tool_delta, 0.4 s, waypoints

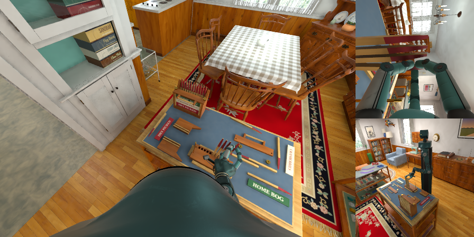R 275 589 246, 57 2 82, 46 -84 -30, 9, tips 0 -11 150, 9 5 150, -15 9 153. Base. Camera 1679, 0 81 59, 100 0 0

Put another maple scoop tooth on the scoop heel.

R496481500499500496491t500503498i493496495m512493493 B500500500
